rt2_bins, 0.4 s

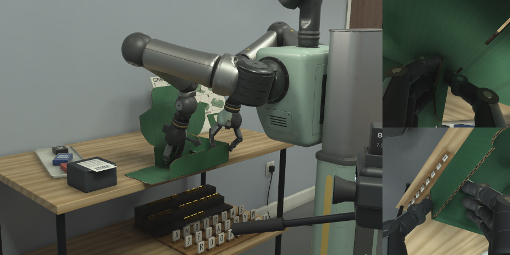R 431 -55 826, 24 2 -97, 71 68 19, 41, tips 0 -29 144, 23 29 146, 0 30 146, -23 36 147. L 525 138 786, 36 4 -93, -41 90 -12, 0, tips 0 5 143, 23 -13 145, 0 -10 146, -23 -8 147. Base. Camera -768 1263 1302, 70 -68 -22, -69 -72 1

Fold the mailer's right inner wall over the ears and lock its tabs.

0 134 121 127 129 124 188 156 128 113 132 128 134 130 128 133 129 128 132 130 128 128 128 128 128 128 255 128 128 128 128 128 128 128 128 128 128 128 128 128 128 128
